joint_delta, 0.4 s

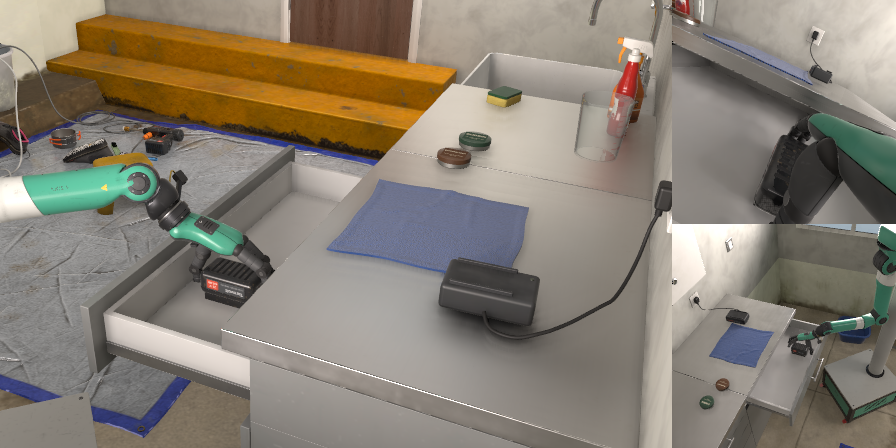R joints 9 -13 108 -23 -53 46, 544 -115 34, 23 2 -97, 70 -70 15, 119, tips 20 -23 146, 30 141 146, 5 141 147. Camera 244 -1269 815, 36 80 -48, 92 -38 5

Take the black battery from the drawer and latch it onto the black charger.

R561520509639453412500t502498499i500501500m500501500
